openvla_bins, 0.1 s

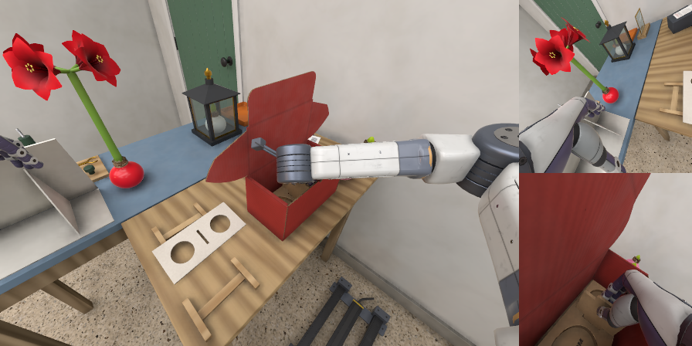R 111 18 602, -4 56 83, 60 -65 47, 2, tips 15 37 125, 21 55 126, 4 53 125, -13 49 122, -28 50 109. L -434 18 343, 0 77 64, 6 64 -77, 96, tips 15 12 123, 21 -106 124, 4 -106 125, -13 -107 122, -28 -104 102. Base. Head -4 40. Camera 1296, 0 -77 -64

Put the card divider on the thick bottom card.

128 129 129 128 128 128 0 128 128 128 128 128 128 128 128 128 128 128 128 128 128 128 128 128 128 128 128 128 255 128 128 128 128 128 128 128 128 128 128 128 128 128 128 128 128 128 128 128 128
